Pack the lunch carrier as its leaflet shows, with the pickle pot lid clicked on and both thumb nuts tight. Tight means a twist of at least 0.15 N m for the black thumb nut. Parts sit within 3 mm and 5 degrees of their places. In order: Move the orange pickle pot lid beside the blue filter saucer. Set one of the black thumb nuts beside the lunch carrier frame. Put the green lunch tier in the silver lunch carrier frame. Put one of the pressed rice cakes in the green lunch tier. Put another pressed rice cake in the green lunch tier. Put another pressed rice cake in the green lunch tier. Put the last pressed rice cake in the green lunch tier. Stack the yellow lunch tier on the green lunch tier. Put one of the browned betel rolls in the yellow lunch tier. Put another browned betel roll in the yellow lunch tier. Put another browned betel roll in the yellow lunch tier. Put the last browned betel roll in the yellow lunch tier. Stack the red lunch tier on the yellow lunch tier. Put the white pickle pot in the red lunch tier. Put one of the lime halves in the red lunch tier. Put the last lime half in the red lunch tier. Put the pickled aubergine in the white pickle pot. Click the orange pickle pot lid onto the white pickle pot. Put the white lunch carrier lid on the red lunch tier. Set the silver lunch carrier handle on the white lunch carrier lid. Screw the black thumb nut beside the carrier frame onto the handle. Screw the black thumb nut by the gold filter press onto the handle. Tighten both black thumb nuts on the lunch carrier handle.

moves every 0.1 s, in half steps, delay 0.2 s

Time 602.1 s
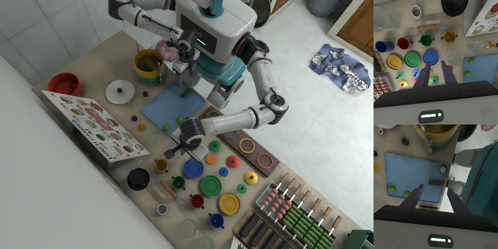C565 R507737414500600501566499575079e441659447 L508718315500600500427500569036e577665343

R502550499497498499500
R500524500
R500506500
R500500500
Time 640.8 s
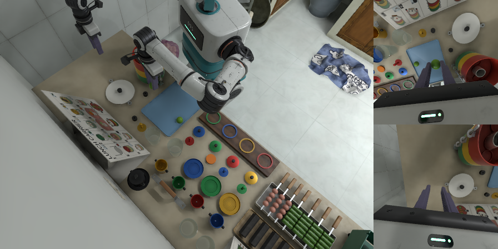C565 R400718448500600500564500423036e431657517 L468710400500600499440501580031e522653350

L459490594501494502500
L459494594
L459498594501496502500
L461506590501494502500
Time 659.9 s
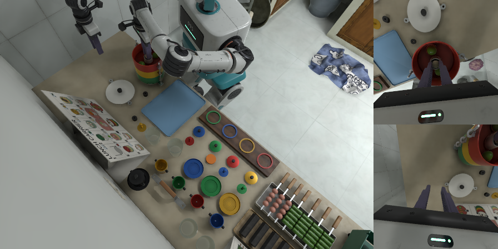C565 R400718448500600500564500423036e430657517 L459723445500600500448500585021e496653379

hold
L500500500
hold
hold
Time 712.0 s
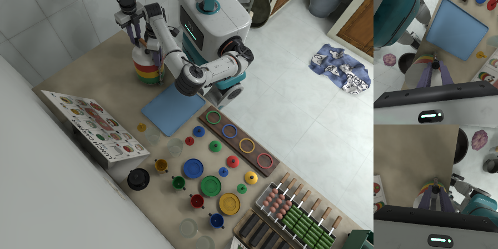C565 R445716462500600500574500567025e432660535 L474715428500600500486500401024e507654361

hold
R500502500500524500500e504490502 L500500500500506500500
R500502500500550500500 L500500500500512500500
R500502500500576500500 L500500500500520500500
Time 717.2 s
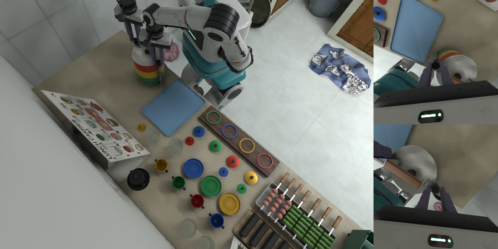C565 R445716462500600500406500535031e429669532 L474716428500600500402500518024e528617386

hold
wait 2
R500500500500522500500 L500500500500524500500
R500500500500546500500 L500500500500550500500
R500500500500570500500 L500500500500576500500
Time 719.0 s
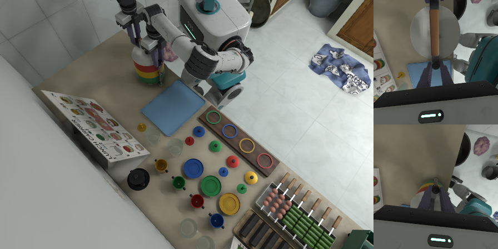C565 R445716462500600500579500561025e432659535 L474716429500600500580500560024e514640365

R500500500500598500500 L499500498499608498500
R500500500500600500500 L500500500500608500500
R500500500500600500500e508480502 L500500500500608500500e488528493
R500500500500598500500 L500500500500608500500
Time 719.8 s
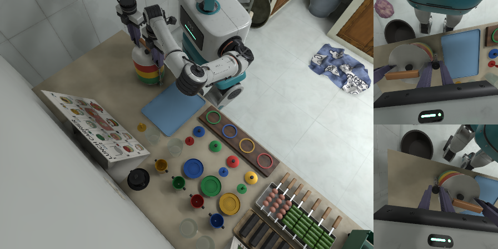C565 R445716462500600500565500424025e436651536 L474716428500600500553500415024e507655361

R500500500500598500500 L498500501500608500500
R500500500500598500500e513478501 L498500501500608500500
R500500500500596500500 L498498501500604500500
R500500500500578500500 L499500503500584500500
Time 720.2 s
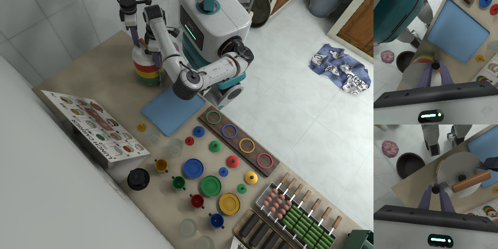C565 R445716462500600500495500400025e438647537 L474716428500600500473500404024e505661361

R500500500500556500510 L499500503500560500510
R500500500500528500506 L499498503500530500506
R500500500500502500500 L499498503500502500500
R500500500500478500500e499500503 L499498503501478502500
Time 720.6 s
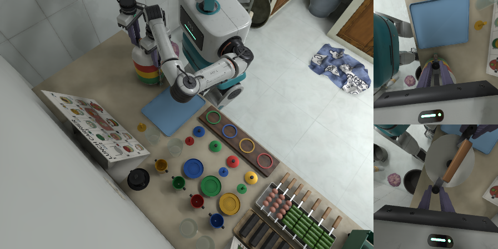C565 R445716462500600500445500416025e440645537 L474716428500600500426500433024e503665361

R500500500500458500500 L499500503500456500500
R500500500500434500500 L500502500500426500500e509478499
R498500501500412500500 L500500500500402500500
R500500500500402500500e490518499 L502500499500394500500
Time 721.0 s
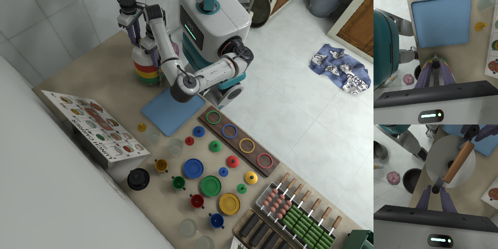C565 R445716462500600500465500406031e439646537 L474716428500600500444500417030e504662361

R500500500500402500500 L500500500500392500500
R500500500500402500500 L500500500500392500500e514468500
R500500500500400500500 L500500500501392502500
R500500500500400500500e492516498 L500500500501392502500
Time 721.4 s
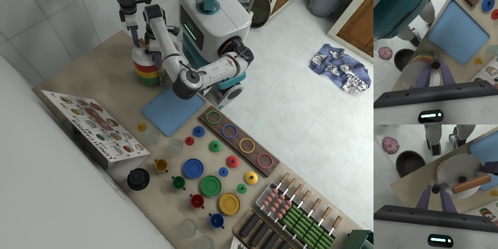C565 R445716462500600500537500407031e436651537 L474716428500600499521499402030e506656361

R500500500500402500500 L500500500502392499500
R500500500500402500500 L500498500502392499500e516468506
R500500500501400502500 L500500500500394500500
R500500500501400502500e492514496 L501500502500394500500
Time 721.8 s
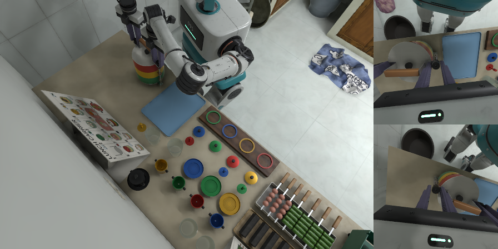C565 R445716462500600500591499459031e434655536 L474716428500600500586500450030e510649362

R500500500500402500500 L501500502501392502500
R500500500500402500500 L500500500501392502500
R500502500500400500500e495514496 L500500500500392500500e519464514
R500500500500400500500 L500500500500392500500
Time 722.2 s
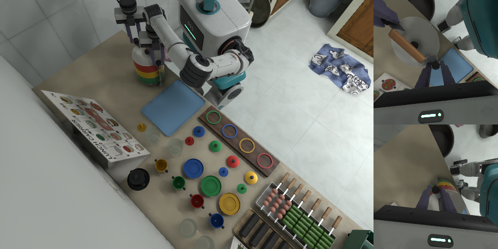C565 R445716462500600500594500533031e432659535 L474716428500600500596500529030e513642364

R500500500500402500500 L500498500500392500500
R499500498500402500500e494514494 L500500500500392500500e520464520
R500500500500400500500 L500500500500392500500
R500500500500400500500 L502498499500394500500
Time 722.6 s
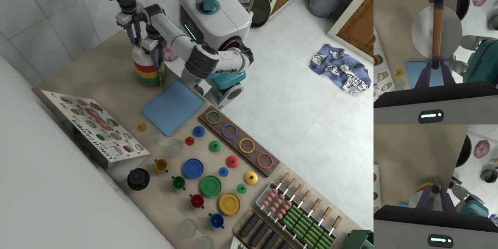C565 R445716462500600500546500589031e431662534 L474716428500600500543500590030e517634369

R500500500500402500500e495512496 L500500500500394500500e523462528
R500500500498402501500 L500500500500392500500
R500500500498400501500 L500500500498392501500
R500500500500400500500e496514493 L500500500498392501500
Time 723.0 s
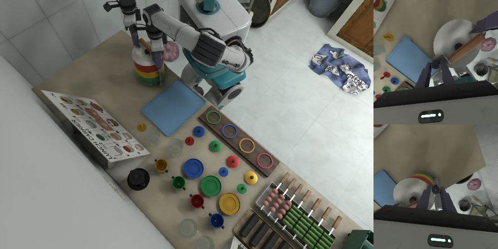C565 R445716462500600500472500596031e430666533 L474716428500600500463500593030e522626375

R500500500500404500469 L500500500500396500469
R500500500500422500500 L500500500500416500500
R500500500500444500500 L500498500500440500500
R500500500500470500500 L500500500500468500500
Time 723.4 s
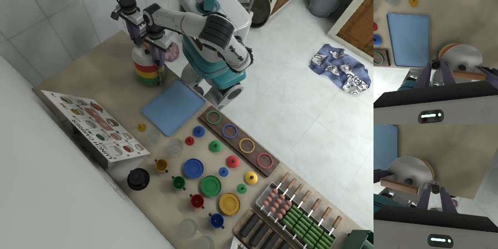C565 R445716462500600500415500552030e429669532 L474716428500600500408500538030e526620383

L500500500
hold
L500500500500500500500
hold
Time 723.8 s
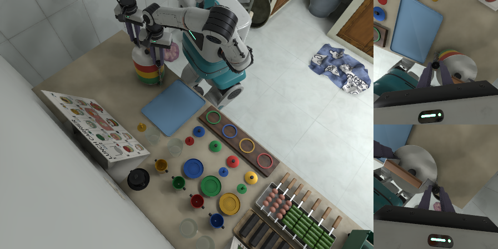C565 R445716462500600500406500535025e429670532 L474716428500600500402500518025e527618385

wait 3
R500500500500522500500 L500500500500524500500
R500500500500546500500e503488505 L500500500500550500500
R500500500500570500500 L500502500500576500500
R500500500500590500500 L500502500500598500500e483528463
R500500500500598500500 L500502500502606499500
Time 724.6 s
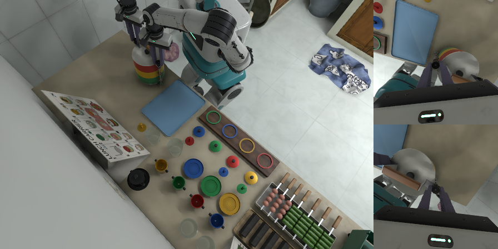C565 R445716462500600500417500556025e429668533 L474716428500600499410500543025e525621380

R500500500500598500500e506482506 L500502500502608499500
R500500500500598500500 L498502501502608499500
R500500500500600500500 L498502501500608500500
R500500500500600500500e505482504 L498502501500608500500e481534474
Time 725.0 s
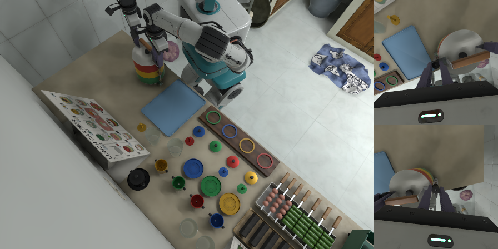C565 R445716462500600500477500597025e430665534 L474716428500600500469500595025e520629372

R500500500500600500500 L498502501500608500500
R500500500500598500500 L498502501500608500500
R500500500500598500500e507482503 L499502503502608499500
R500500500500600500500 L499502503502608499500
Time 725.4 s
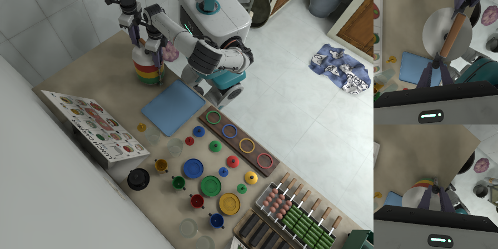C565 R445716462500600500551500586025e431661535 L474716428500600499549501587025e516637367

R500500500500600500500 L499502503500608500500e482530488
R500500500500598500500 L499502503500608500500
R500500500500598500500e508482502 L499502503502608499500
R500500500500600500500 L501502504502608499500
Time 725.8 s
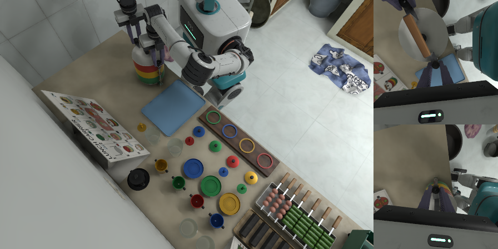C565 R445716462500600500596500527025e433658535 L474716428499600499597501523025e512645363

R500500500500600500500 L501502504500608500500e485530495
R500500500500600500500e509480503 L501502504499608498500
R500500500500600500500 L502500503499608498500
R500500500500598500500 L502500503502608499500
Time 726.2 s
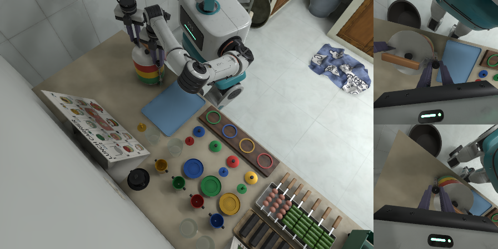C565 R445716462500600500588500453025e435653536 L474716428499600500583500444025e509652362

R500500500500598500500e511480502 L502500503501608497500e486528497
R500500500500600500500 L502502503499608498500
R500500500500600500500 L501502502500608500500
R500500500500598500500e513478501 L501500502499608498500
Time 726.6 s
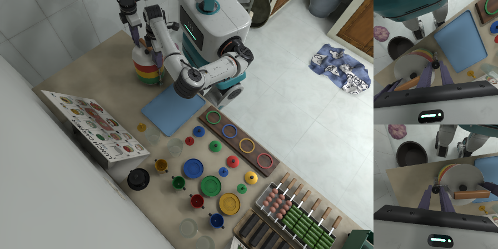C565 R445716462500600500532500405025e437649536 L474716428500600500515500401025e506658361

R500500500500596500500 L503500501499606498500
R500500500500578500500 L503500501500586500500e494516499
R500500500500556500510 L503500501500560500510
R500500500500528500506 L503500501500530500506
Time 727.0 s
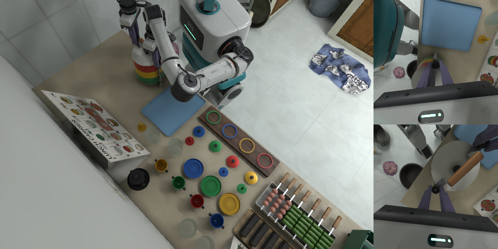C565 R445716462500600500460500408025e439645537 L474716428500600500440500420025e503664361

R500500500500502500500 L503500501499504498500
R500500500500478500500 L503500501499478498500
R500500500500458500500 L503500501500454500500
R500500500500434500500e493510500 L500500500500426500500
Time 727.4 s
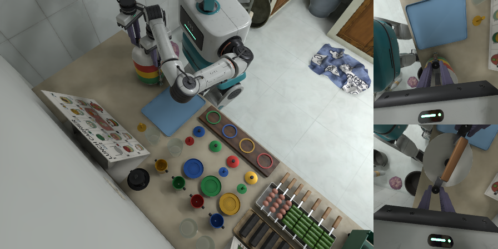C565 R445716462500600500447500415025e439645537 L474716428500600500427500431031e503664361

R500500500500412500500 L499500498500404500500
R500502500500402500500 L500500500500394500500
R498502501500400500500e490518499 L500500500500392500500e514470500
R500500500500400500500 L498500501501392502500
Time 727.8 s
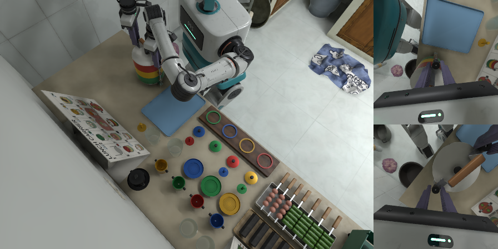C565 R445716462500600500500500400031e437649537 L474716428500600499480499402031e505660361

R500498500500402500500 L500500500501392502500
R500500500500402500500 L500500500502392499500e514470503
R500500500500400500500 L500500500502392499500
R500500500500400500500e493514497 L500500500500392500500
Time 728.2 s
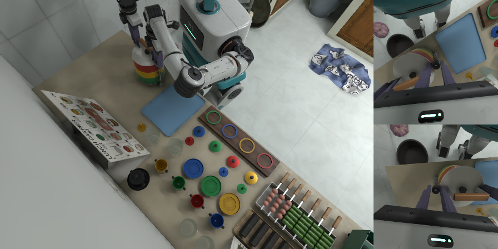C565 R445716462500600500569500428031e435653536 L474716428500600499559500419031e508653362

R500502500501402502500 L500500500500392500500
R500500500501402502500 L500500500500392500500
R500500500500400500500e493516497 L500500500501392502500e518464510
R500500500500400500500 L501500502501392502500
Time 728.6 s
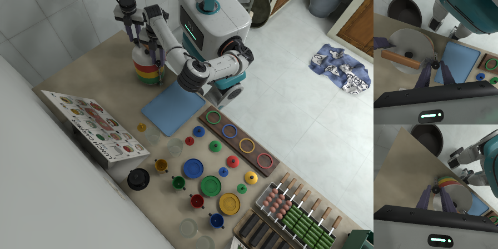C565 R445716462500600500600500495031e433657535 L474716428500600500599500489031e511647363

R500500500500402500500 L500498500500392500500
R500500500500402500500e494514499 L500500500500394500500e518466517
R500500500500402500500 L500500500500394500500
R500500500500400500500 L501500502500392500500
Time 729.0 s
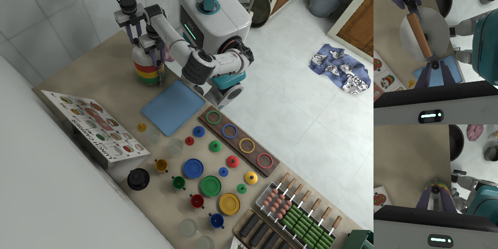C565 R445716462500600500575500566031e432661535 L474716428500600500575500566031e515639366

R500500500500400500500e495514496 L500500500501392502500e522462522
R500502500500402500500 L499500498501392502500
R500500500500402500500 L500498500500392500500
R500500500500400500500e495514496 L500500500500392500500
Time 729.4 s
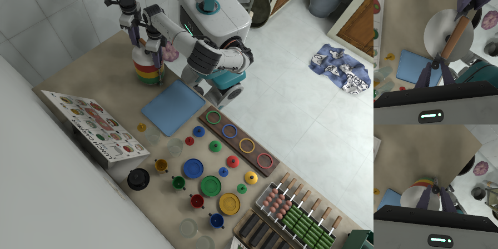C565 R445716462500600500509500600031e430664534 L474716428500600500503500600031e519631371

R500500500500400500500 L500500500500392500500
R500500500500402500500 L500500500500394500500e525462541
R500500500500404500469 L500500500500398500469
R500500500500422500500e498508497 L500498500500416500500
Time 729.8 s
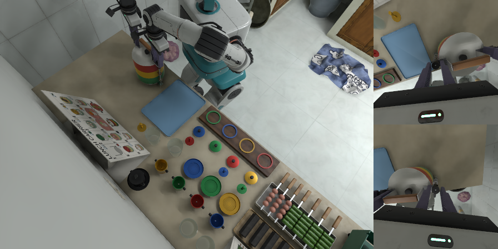C565 R445716462500600500438500578031e429668533 L474716428500600500428500570031e524623378

R500500500500444500500 L500498500500438500500
R500500500500470500500 L500500500500466500500
hold
hold
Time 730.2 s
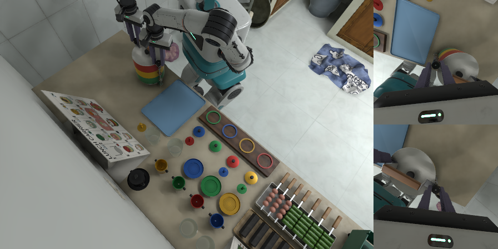C565 R445716462500600500407500537025e429669532 L474716428500600500402500519025e527619384

hold
R500500500500500500500
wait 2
R500500500500522500500 L500500500500524500500
R500500500500546500500 L500500500500550500500
R500500500500570500500e504486507 L500500500500576500500
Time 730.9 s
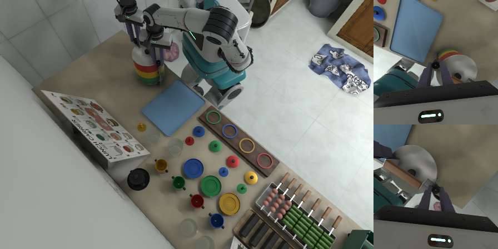C565 R445716462500600500407500537025e429669532 L474716428500600500402500520025e527619383

R500500500500590500500 L500500500500598500500
R500500500500598500500 L500500500500606500500
R500500500500598500500e504484507 L500500500500608500500
R500500500500598500500 L500500500500608500500
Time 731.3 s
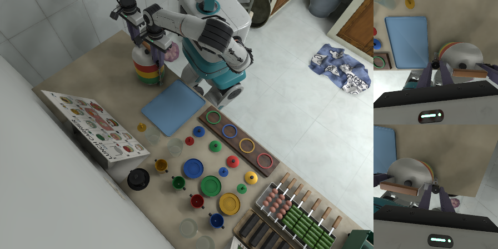C565 R445716462500600500443500582025e430667533 L474716428500600500433500575025e522626375

R500500500500600500500 L498500501499608498500
R500500500500600500500e506482506 L498500501499608498500e478534478
R500500500500600500500 L498500501502606499500
R500500500500600500500 L499500503502606499500
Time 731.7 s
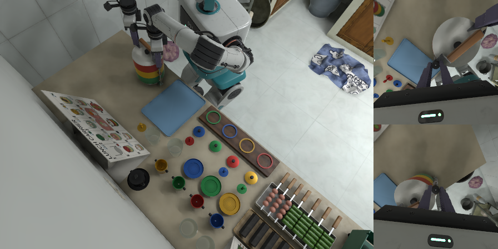C565 R445716462500600500515500599025e431663534 L474716428500600499510501599025e517634369

R500500500500598500500e508484504 L499500503500608500500e483534482
R500500500500598500500 L499500503502608499500
R500500500500600500500 L499500503502608499500
R500500500500600500500e507480503 L499500503502608499500e487530487
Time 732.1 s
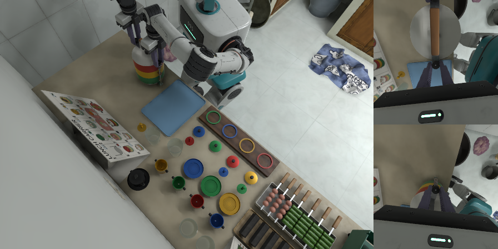C565 R445716462500600500579500561025e432660535 L474716428500600499580501560025e513642365

R500500500500598500500 L499500503502608499500
R500500500500598500500 L499500503502608499500
R500500500500600500500e508480502 L499500503502608499500
R500500500500600500500 L501500502500608500500
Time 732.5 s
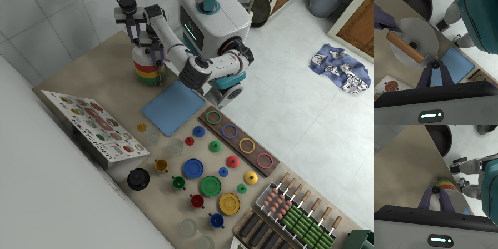C565 R445716462500600500599500490025e434656536 L474716428500600499598500482025e510649362

R500500500500598500500 L501500502500608500500e488526496
R500500500500598500500 L501500502500608500500
R500500500500600500500e511480502 L501500502500608500500
R500500500500600500500 L501500502499608498500
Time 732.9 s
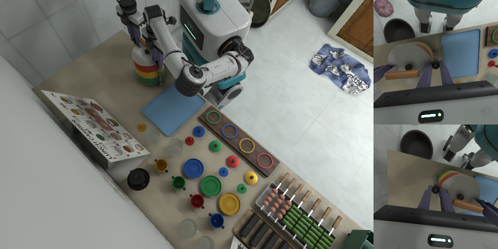C565 R445716462500600500565500424025e435652536 L474716428499600500553500415025e507656361

R500500500500598500500 L501500502499608498500e488524500
R500500500500598500500 L501500502499608498500
R500500500500596500500e512478500 L501500502500606500500
R500500500500580500500 L501500502500586500500
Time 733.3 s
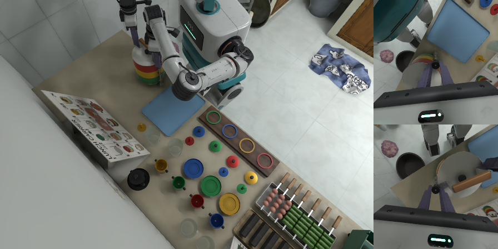C565 R445716462500600500495500400025e438648537 L474716428500600500474499403025e504662361

R500500500500556500510 L501500502500560500510
R500500500500526500506 L501500502500530500506
R500500500500502500500 L500500500500502500500
R500500500500480500500 L500500500500478500500
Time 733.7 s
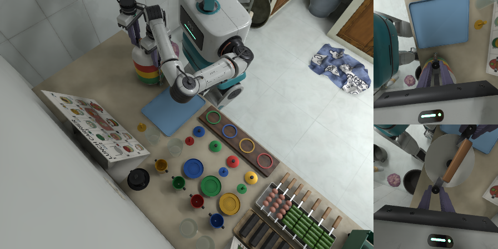C565 R445716462500600500445500416025e439645537 L474716428499600500426499433025e503666361

R500500500500460500500 L500500500500456500500
R500500500500432500500e494510499 L500502500500426500500e509478499
R498500501500410500500 L500500500500402500500
R500500500500402500500 L500498500500394500500
